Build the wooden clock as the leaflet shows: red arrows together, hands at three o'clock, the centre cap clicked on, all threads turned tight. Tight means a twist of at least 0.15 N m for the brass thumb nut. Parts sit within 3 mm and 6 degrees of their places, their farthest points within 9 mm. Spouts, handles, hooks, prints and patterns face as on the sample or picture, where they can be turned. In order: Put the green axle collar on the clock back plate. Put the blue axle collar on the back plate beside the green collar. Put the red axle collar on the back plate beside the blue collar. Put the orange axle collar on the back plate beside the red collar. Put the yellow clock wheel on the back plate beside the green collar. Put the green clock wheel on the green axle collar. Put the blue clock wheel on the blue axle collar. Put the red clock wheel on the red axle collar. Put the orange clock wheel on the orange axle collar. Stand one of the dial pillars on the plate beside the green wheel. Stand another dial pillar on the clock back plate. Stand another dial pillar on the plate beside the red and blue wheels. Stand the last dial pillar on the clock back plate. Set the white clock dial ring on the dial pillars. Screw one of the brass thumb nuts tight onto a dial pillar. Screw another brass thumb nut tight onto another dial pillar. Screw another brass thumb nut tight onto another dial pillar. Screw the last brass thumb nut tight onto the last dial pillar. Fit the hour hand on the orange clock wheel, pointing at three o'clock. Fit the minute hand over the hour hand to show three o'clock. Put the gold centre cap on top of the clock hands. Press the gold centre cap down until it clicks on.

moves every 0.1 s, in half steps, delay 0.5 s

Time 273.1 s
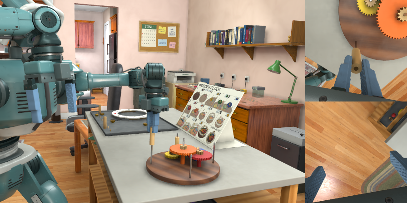C510 R443538404511599495535500594110e379492359 L500570484501600500570499428016e481528556

L500536500
L500528500
L500518500500500500510
L500508500500500500509
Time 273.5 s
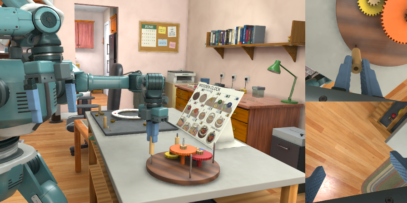C510 R443538404511599495535500594110e379492359 L500579484500600500570499428016e481532556

hold
hold
hold
hold
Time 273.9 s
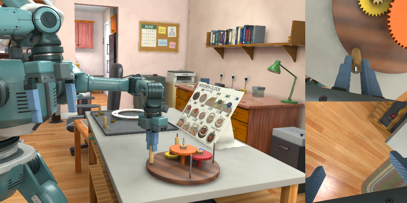C510 R443538404511599495535500594110e379492359 L500587484500600499570499428016e481536557

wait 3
L500468500
L497438503
L486432524
L471444551500500500504
L463468575
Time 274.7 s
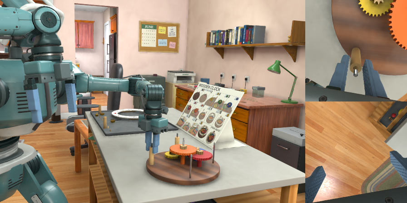C510 R443538404511599495535500594110e379492359 L500588484500600499570499428025e481536557

L455492587
L452502592500502500500
L450504594
L450506594
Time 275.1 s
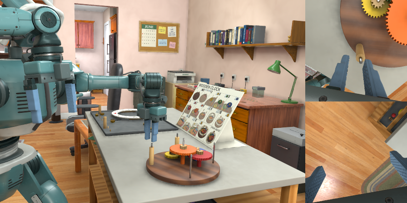C510 R443538403511599496535500594110e379492359 L498576487501600499570499428025e480532559

L452506592
L452506592502502501500
L452506592
L452506595
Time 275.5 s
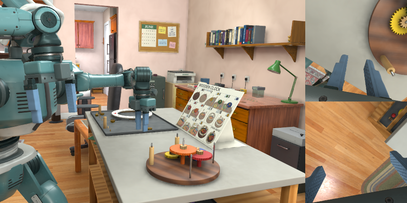C510 R443538404511599496535500594110e379492359 L488574507501600499569498428029e471531577

L452504595
L450504594502502501500e371498542
Re500506500 L450506594e365504530
L449504595e364504516
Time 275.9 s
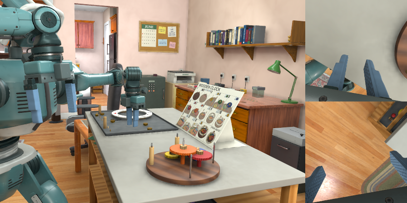C510 R443538404511599496535500594110e379492359 L477575527501600499569499427029e453531595

L449504595e361502504
L452506592500502500500e372504490
L454506586e387506481
L463504565
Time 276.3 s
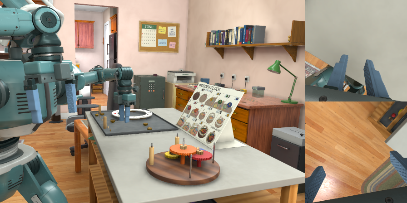C510 R443539404511599496535500594110e379492359 L466577547501600499568499427029e425530607

L475502544
L490500522
L498500509502500501500
hold
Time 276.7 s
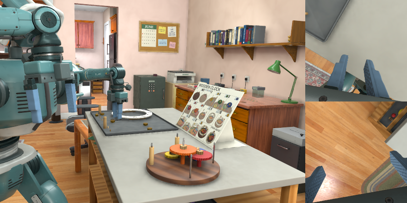C510 R443538404511599495535500594110e379492358 L456578567501600499567498426029e395531608

hold
hold
B498502500
B496505500
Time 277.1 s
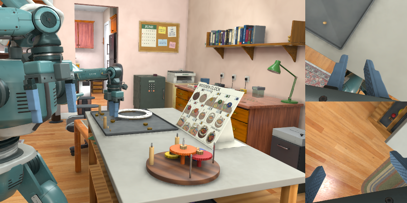C510 R443538404511599495535500594110e379492358 L451578576501600499567499426029e382532605

B493508500
L500500500 B490511500
B487515500
B485518500
B483521500
